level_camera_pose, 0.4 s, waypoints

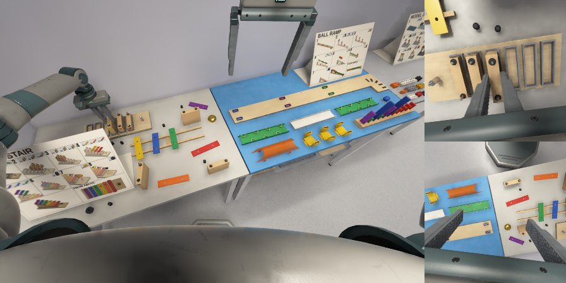R 118 273 384, 0 100 0, -100 0 2, 128. L -529 682 545, 0 100 0, -95 0 -32, 21. Base. Head 1 58. Camera 1540, 0 85 52, 100 0 0
R530568346500600500400500502128 L368671386500600500405500468021 B500500500 E500500

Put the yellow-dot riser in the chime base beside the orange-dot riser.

L368672386500600500405500469000 B500500499
